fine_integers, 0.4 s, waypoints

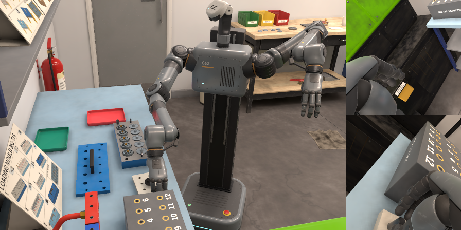R 785 -84 62, 1 0 -100, 90 43 1, 14, tips 17 31 124, 25 61 125, 6 63 124, -13 40 67. L 424 404 330, -1 0 -100, -100 -7 1, 96, tips 17 13 122, 29 -106 123, 6 -107 125, -18 -107 121. Base. Camera 1756 254 928, -85 -26 -46, -29 96 1
78492,-8366,6198,16727,26445,92,1421,1725,3142,12375,2477,6112,12497,560,6314,12426,-1308,3998,6660,42391,40423,33047,22977,-21358,-66,9600,1693,1267,12195,2906,-10599,12348,560,-10691,12459,-1799,-10701,12100,0,0,0

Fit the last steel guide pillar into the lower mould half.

78464,-8261,5447,16717,26445,99,0,1628,3429,12384,2342,5143,12509,560,5674,12456,-1320,4004,6608,42392,40428,33040,22977,-21357,-68,9600,1693,1267,12195,2906,-10599,12349,560,-10690,12459,-1799,-10701,12099,-1,-1,5
